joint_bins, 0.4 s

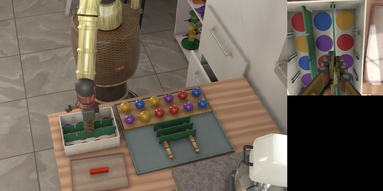R joints 30 32 29 81 0 38 -109, 575 -311 72, 0 0 -100, 98 -19 0, 2. Torso joints 200. Base. Camera 1717 -641 1557, -61 31 -73, 43 90 3

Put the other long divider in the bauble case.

128 132 129 126 128 126 128 31 128 128 128 128
